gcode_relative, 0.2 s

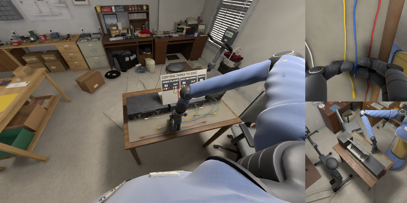R 508 -284 15, -1 12 -99, -100 2 1, 12, tips 0 -20 159, 15 14 160, -15 14 160. Base. Camera 133 -25 809, 65 -15 -75, -23 -97 0

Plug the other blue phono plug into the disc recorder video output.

G91 G1 X0.9 Y0.1 Z-0.3 A0.0 B0.0 C0.0 S6.9
M100 (index) 0.0 -3.2 -0.1
M100 (middle) 0.0 -3.1 0.0
